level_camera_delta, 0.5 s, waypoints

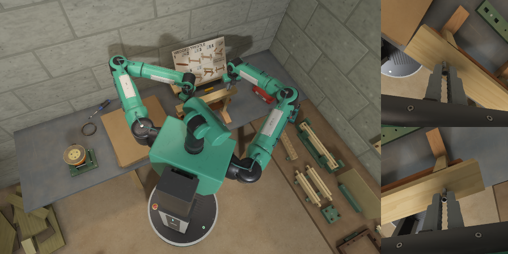R 307 1228 955, 0 100 2, 97 -1 25, 8. L 36 1226 828, -1 100 1, 59 0 81, 9. Base. Camera 1527, 4 88 47, 100 -5 0

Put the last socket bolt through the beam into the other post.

R501503501499500501492 L500504500500500500491 B500500500
